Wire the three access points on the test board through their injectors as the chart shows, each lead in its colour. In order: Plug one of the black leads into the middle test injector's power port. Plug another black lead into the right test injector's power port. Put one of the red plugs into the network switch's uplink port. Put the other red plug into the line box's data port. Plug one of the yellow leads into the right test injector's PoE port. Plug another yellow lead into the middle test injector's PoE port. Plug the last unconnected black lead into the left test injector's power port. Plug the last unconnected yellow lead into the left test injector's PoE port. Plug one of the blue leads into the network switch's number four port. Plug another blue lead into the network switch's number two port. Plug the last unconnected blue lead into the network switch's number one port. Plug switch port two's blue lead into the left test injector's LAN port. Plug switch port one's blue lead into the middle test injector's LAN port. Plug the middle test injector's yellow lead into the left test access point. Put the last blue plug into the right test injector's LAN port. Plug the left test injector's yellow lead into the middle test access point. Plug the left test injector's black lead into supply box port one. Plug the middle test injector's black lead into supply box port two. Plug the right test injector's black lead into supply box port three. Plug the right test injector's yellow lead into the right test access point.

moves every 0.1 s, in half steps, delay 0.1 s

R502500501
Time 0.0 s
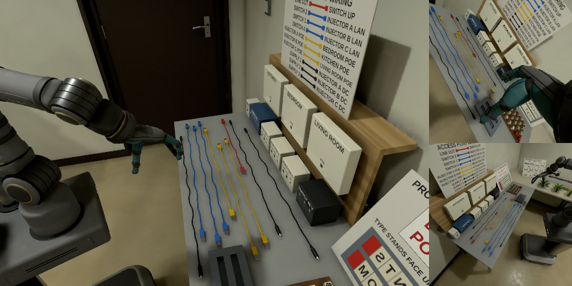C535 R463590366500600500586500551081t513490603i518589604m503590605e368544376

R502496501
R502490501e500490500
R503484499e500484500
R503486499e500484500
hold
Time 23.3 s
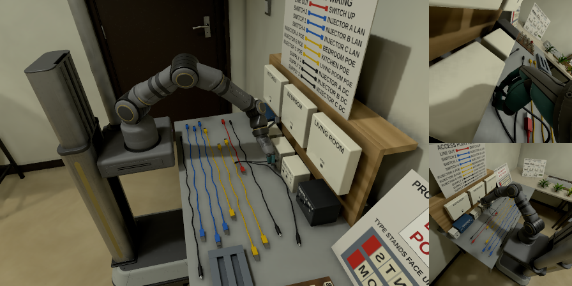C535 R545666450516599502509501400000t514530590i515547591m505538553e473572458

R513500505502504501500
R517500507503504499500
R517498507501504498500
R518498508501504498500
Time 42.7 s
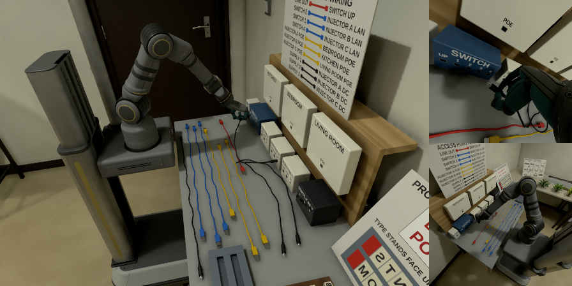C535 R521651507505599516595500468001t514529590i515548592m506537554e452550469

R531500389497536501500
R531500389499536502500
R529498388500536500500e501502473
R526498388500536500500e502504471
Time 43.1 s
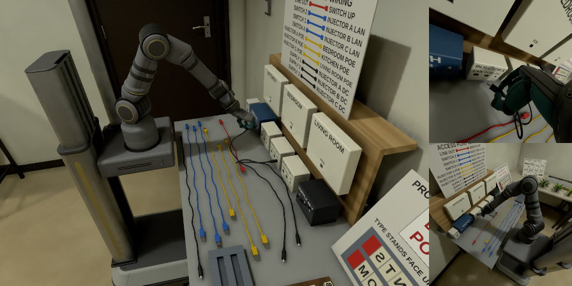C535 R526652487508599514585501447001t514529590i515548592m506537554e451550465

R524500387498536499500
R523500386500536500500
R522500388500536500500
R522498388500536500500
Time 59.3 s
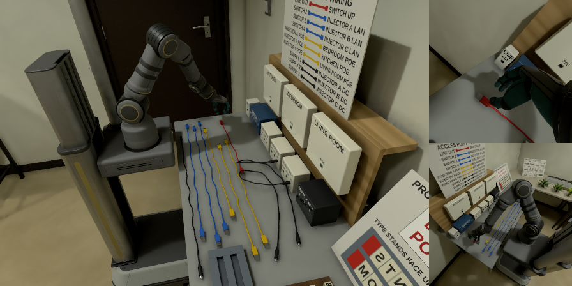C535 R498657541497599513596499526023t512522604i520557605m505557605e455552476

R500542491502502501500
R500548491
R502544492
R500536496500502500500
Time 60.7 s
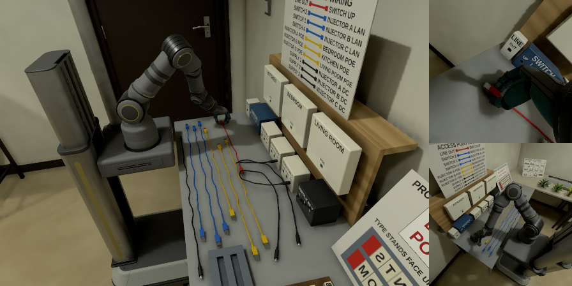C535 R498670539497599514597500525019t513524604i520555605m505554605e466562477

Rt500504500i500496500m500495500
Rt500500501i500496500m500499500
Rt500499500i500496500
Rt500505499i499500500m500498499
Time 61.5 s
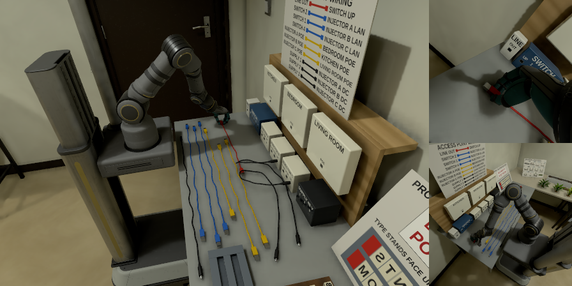C535 R498670539497599514597500525011t513528605i520552605m506550605e466561477

hold
Rt500508498m499494498
hold
hold
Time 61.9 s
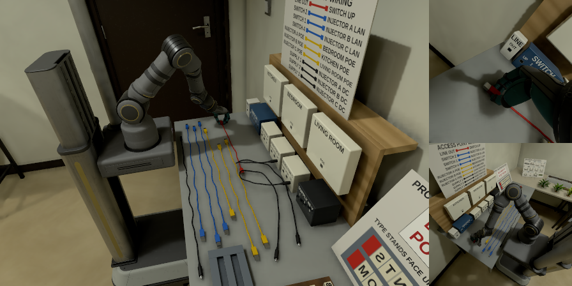C535 R498670539497599514597500525011t513528604i520551605m506550605e466561477

R501494498t501514496i499494498m500493497
R500488500499502502500t501518493i499492497m500491496
R500474500500506500500
R500462504500510500500t501518493
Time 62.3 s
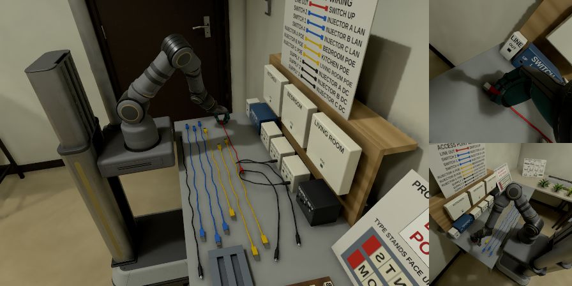C535 R498669539497599514597500524010t513528605i520551605m506550605e465561476

R505452512500510500500
R507446525500512500500
R512448544500512500500
R517452560500512500500
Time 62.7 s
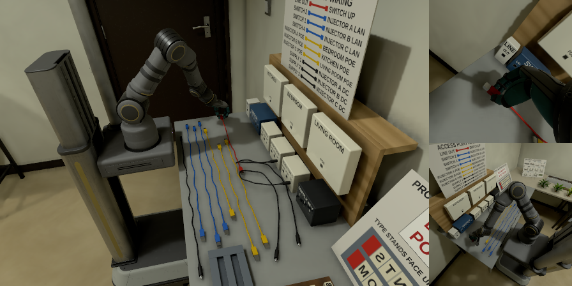C535 R498661541498599514598500518009t513528604i520550605m506550605e460556478

R521464576500512500500
R525474590500512500500
R526484600500514500500e536552555
R528490601500516500500
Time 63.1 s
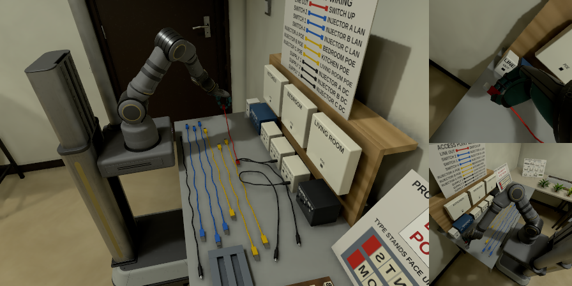C535 R502654554499599514599500510009t513528604i520550605m506550605e461558484

R529494587500520500500
R526494563501526498500
R522492526501534498500
R519492490501542498500
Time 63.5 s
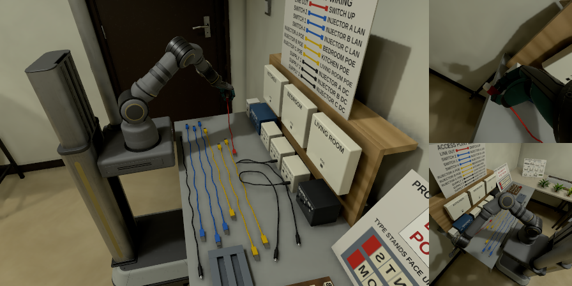C535 R507653570500599513600501498009t513528604i520550605m506550605e466568495

R516492463501548498500
R515494449501550498500
R515496442500552500500
R514498439500552500500e505502496
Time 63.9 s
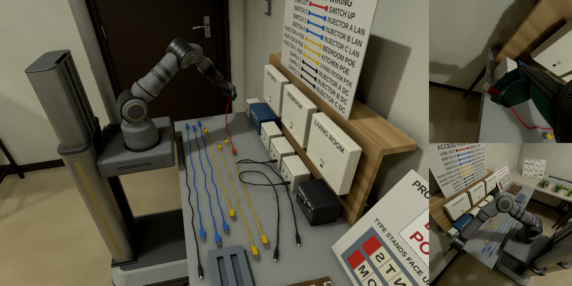C535 R510652566504599513595500470009t513528604i520550605m506550605e465569498

R515498442500554500500
R515498442500552500500
R514500443499554502500
R514502443497552501500t502518494m498490496
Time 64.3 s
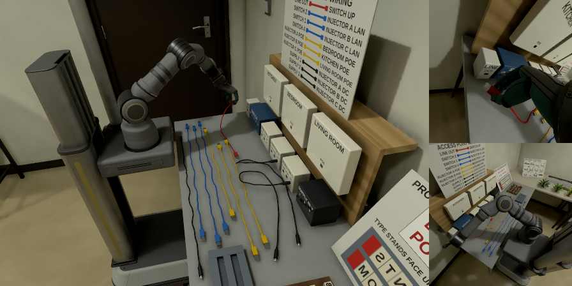C535 R513652556508599512580500440009t513528604i520550605m506550605e466570497

R513508445498552499500
R513512448500552500500
R515518453500550500500
R517522461500548500500
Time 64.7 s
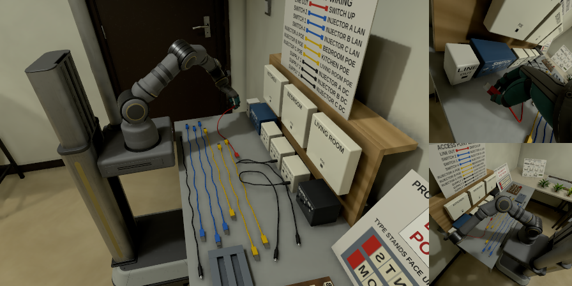C535 R515653546512599508557500418009t513528604i520550605m504549606e467571497

R521528475498542499500
R523532488499538502500e520552518
R524534498499530502500e518558521
R522530501500526500500
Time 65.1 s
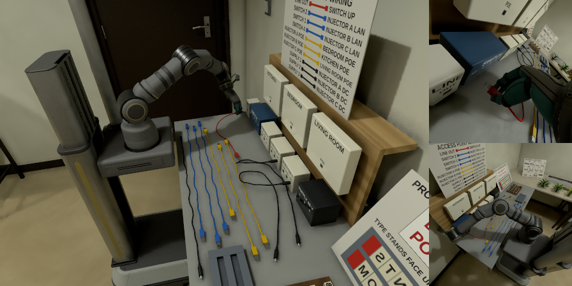C535 R518658541513599504532500405009t513528605i520550605m504549606e470578500

R518522501501518498500
R512514500501512498500
hold
R503502499
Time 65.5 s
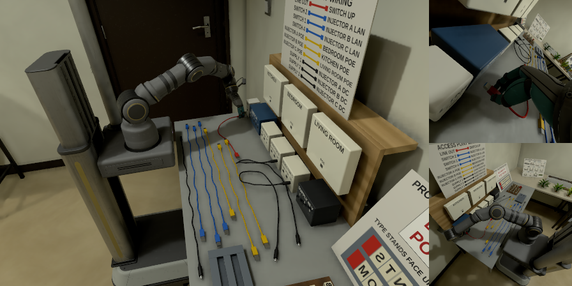C535 R522662541513599502519500402009t513528605i520550605m504549606e471586503

hold
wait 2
Rt500516494i499493498m500492496
R503498499500496500500t500514495i499494498
R507498499500492500500t500513496i500495498m501493497
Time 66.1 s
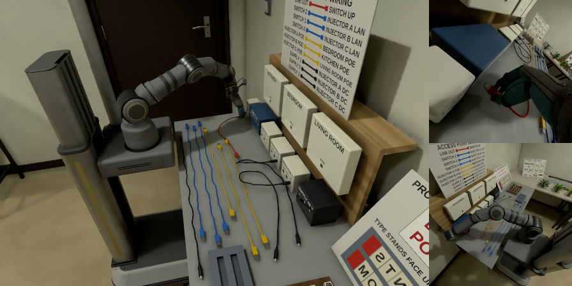C535 R522663541514599502518500402009t513528605i520550605m504549606e471586503

R510498499498488499500t500511496m500494497
R511498497498488499500t500511497i500496499
R511498497t500510497i499497499
R510498499500496500500m500494498
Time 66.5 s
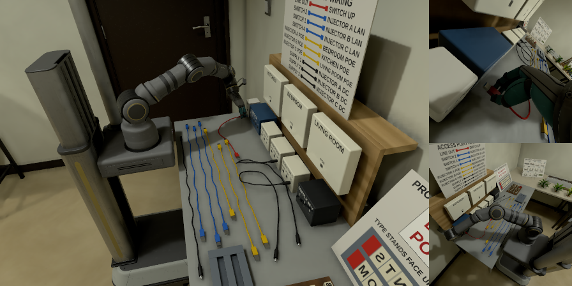C535 R524663541514599502524499403010t512528605i521550605m505550606e471586503

R510498499m500495498
R509500500t500510497
R509500500t500509497
R509500500
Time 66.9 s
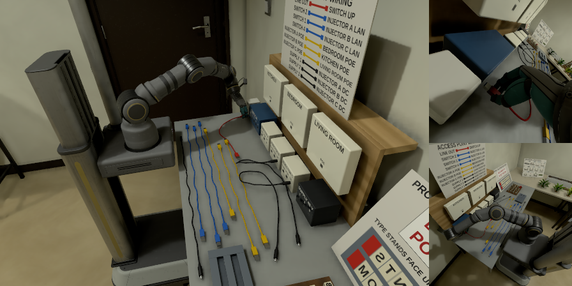C535 R525663541514599502526499403010t512527605i520551605m505550606e471587503

R509498500
R507498499
R506498501
R506498501
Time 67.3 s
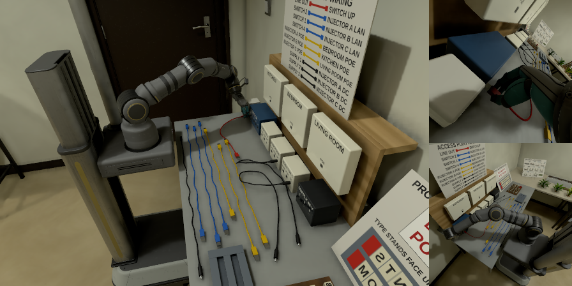C535 R527663541514599502526499403010t512527604i520551605m505550606e471588504

R507498499
R507500499
hold
R500498500
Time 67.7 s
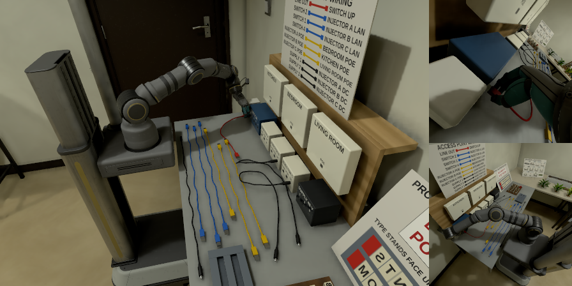C535 R528663541514599502525499403010t512527604i520551605m505550606e472589504

R498498499
hold
hold
hold
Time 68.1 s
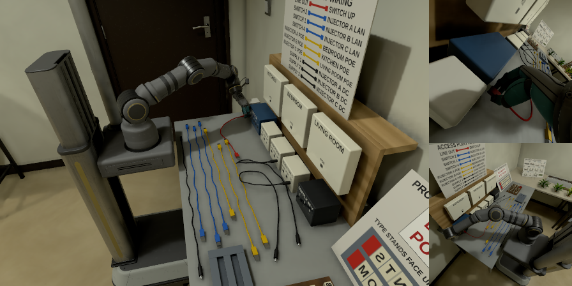C535 R528663541514599502525499403010t512527604i520551605m505550606e471589504

hold
Rt501514496i500494499m500493497
Rt503527489i498488496m500486493
R502500501t505539477i497481491m499480488
R501500503t506540475i496479490m498478487
Rm497477486
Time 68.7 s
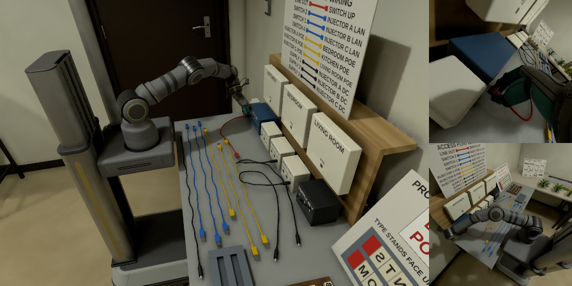C535 R528663541514599502525499403008t512529604i521550605m506550605e471589504

hold
hold
R503500502i497478489
R506500501
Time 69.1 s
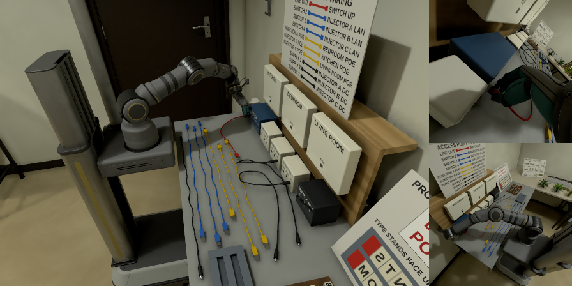C535 R528663542514599502525499403008t512530604i519551605m505549605e471589504

R510500503
R511500504
R511500504
R511500504
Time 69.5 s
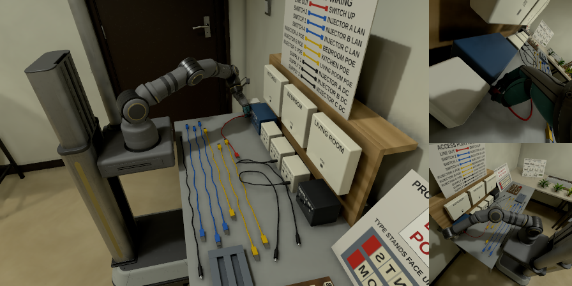C535 R528663542514599502525499403008t513529604i518551605m505549605e471590505

R511500504
R513500505
R515500506
R517500507
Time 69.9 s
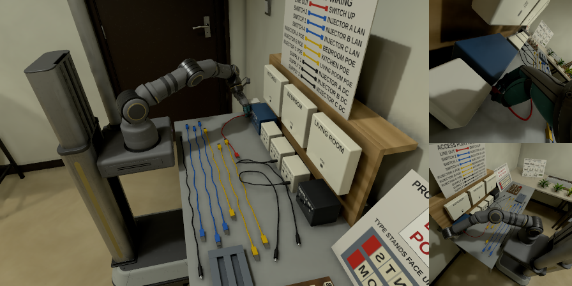C535 R529663543513599502525498403008t512529604i518551605m505549605e471591506

R518502508t507540474m499479487
R520502509
R522502510
R520502509
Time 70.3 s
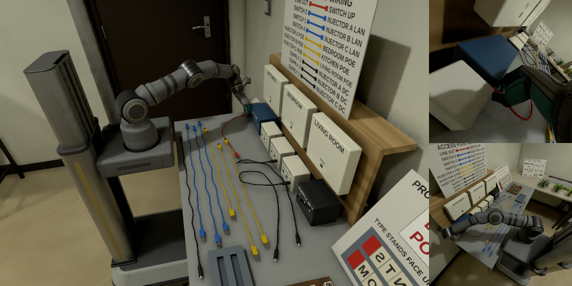C535 R530662543513599501525498403008t511530604i518552605m505550605e471593507

hold
R516500509
hold
hold
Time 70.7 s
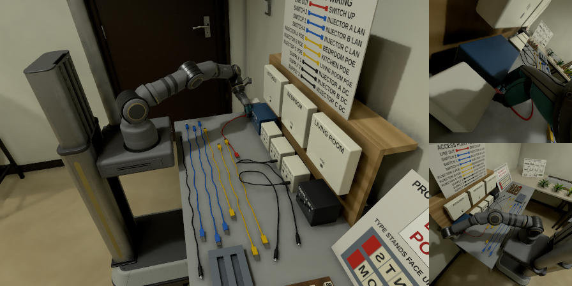C535 R531663543513599501525498403008t510531603i518552605m505551606e471595507

R514500508
R510500506
R507500504
R504500500
R501500498
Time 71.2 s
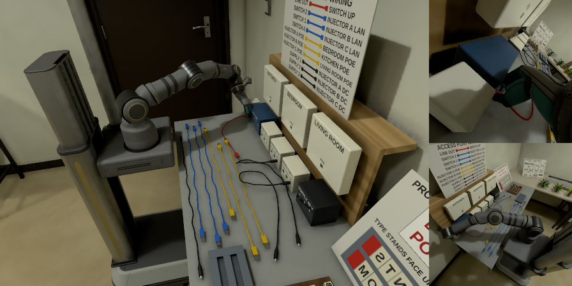C535 R530663543513599501525498403008t510531604i518552605m505551606e471594507

R497500496
R496500495
hold
hold
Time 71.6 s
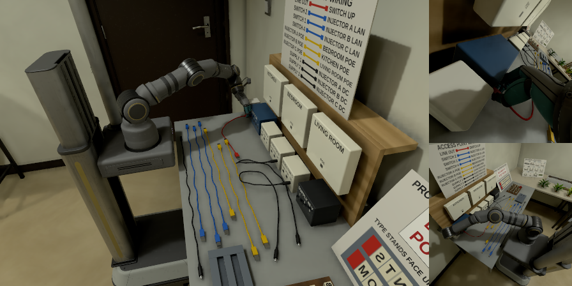C535 R530663542514599502526499403008t512530604i519551605m506550606e471591506

hold
Rt504531483i498483493m498483491
Rt501512496i500494498m499494497
Rt500499500i500501500m499500500
Ri500502500m498501500
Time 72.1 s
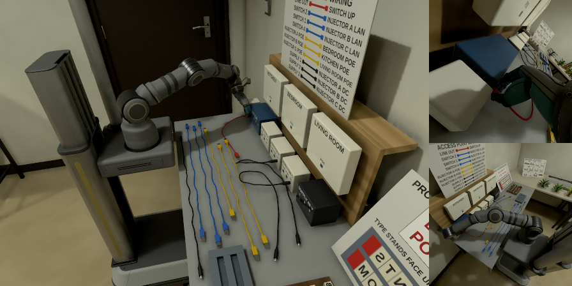C535 R530663542514599502526499403010t513529604i519552605m507551606e471591505

Rt500499500i499502500m499502500
Rt500499500i500502500m499502500
Rt500495500i500504500m499504500
Rt500495500
Ri501501500m500502499
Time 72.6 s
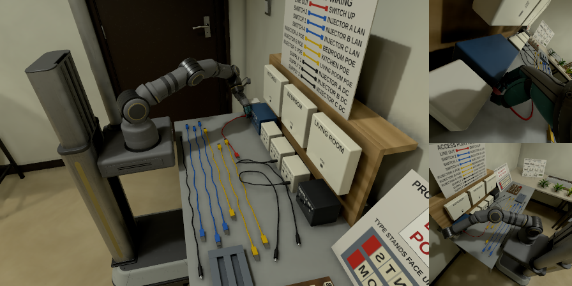C535 R530663542514599502526499403016t513526604i519555605m505554606e471591505

Rt500499500i501499500
hold
hold
R499494497
R497488498
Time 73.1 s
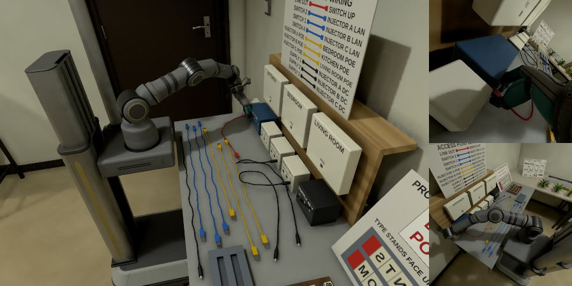C535 R530663542514599502526499403020t513523604i520556605m505556605e471591505

R489474496500498500500
R480460495499494502500
R465440492498484503500
R452430487495474504500
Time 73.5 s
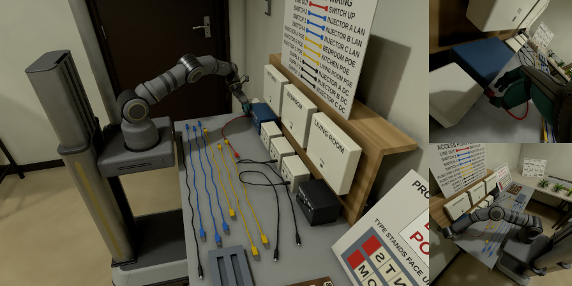C535 R527658542513599502528499404020t513523604i520556605m505556605e471586504

R447430477493462505500e478406446
R449440464492454507500
R463460447492446507500
R477478434491444508500
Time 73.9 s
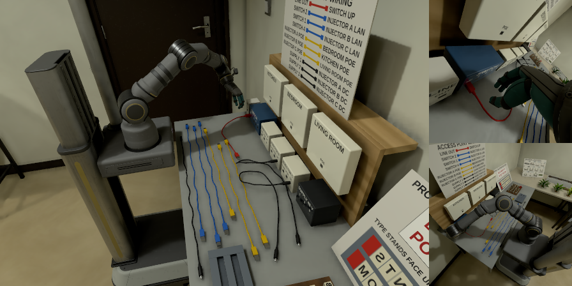C535 R518646538510599501550496414020t513523604i520556605m505556605e467570495

R489492425489442508500
R496500422488442509500
R497502420489440508500
R497504420489440508500
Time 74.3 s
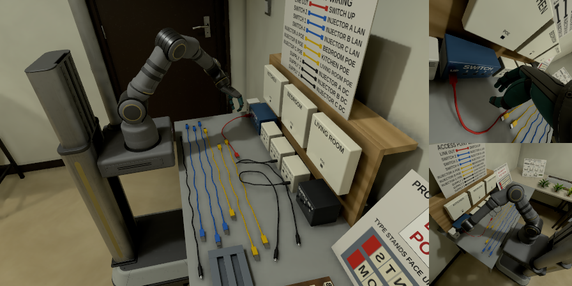C535 R516645524506600498578494438020t513523604i520556605m505556605e460557483

R497504420489440508500
R497504420488442509500
R499504421490442510500
R499504421491442508500
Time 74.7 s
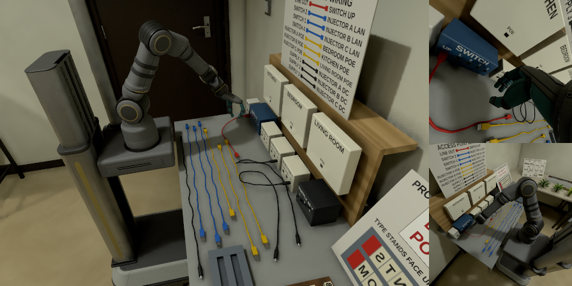C535 R515646510503600492596495472020t513523604i520556605m505556605e450549474

R497504427492446507500
R497502436493452505500
R498502455495466504500
R501500470496478503500
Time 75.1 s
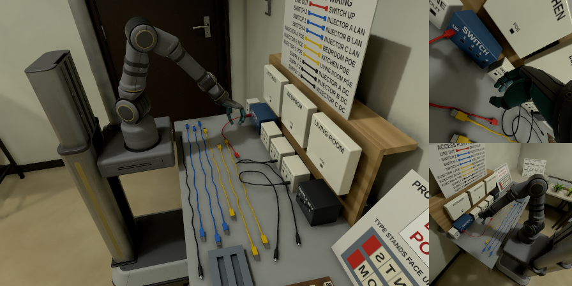C535 R514646497502599487600499505020t513523604i520556605m505556605e440545470

R501500487
hold
hold
hold
B498496500
